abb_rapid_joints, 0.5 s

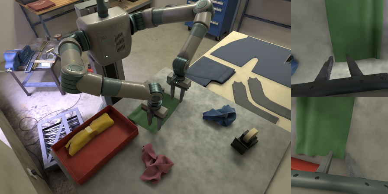R joints 103 17 -115 85 -75 71 -47, 658 -67 40, -1 0 -100, 94 34 -1, 47. L joints 112 30 -125 107 -77 62 -2, 577 158 40, -1 -1 -100, -94 -34 1, 47. Torso joints 658. Base. Camera 1130 -391 887, -58 35 -73, 56 83 -5
T_ROB_R: MoveAbsJ [102.9,17.1,-114.5,85.0,-74.7,71.4,-47.4], vmax, fine, tool0;
T_ROB_R: g_MoveTo 47.0;
T_ROB_L: MoveAbsJ [112.1,29.6,-125.2,107.3,-76.5,62.3,-2.0], vmax, fine, tool0;
T_ROB_L: g_MoveTo 46.7;
Set_torso [658.0];
Set_base [0.0,0.0,0.0];

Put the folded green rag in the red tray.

T_ROB_R: MoveAbsJ [101.5,16.7,-115.0,84.3,-75.8,70.4,-47.4], vmax, fine, tool0;
T_ROB_L: MoveAbsJ [110.5,29.3,-125.7,106.6,-77.9,61.2,-1.3], vmax, fine, tool0;
Set_base [-0.1,-0.1,0.0];
